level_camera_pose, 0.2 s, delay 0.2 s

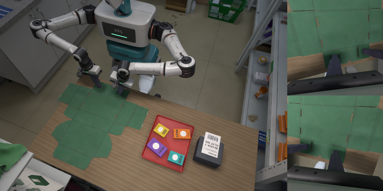R -290 982 712, 19 98 -8, -91 21 35, 0. L -155 982 658, -20 98 8, -91 -21 36, 0. Base. Camera 1004, -1 84 54, 100 1 0
R428745428519598492409521535000 L461745415480598508409479536000 B500500500

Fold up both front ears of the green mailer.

R418730430510599496407511536000 L470730410489599505408488536000
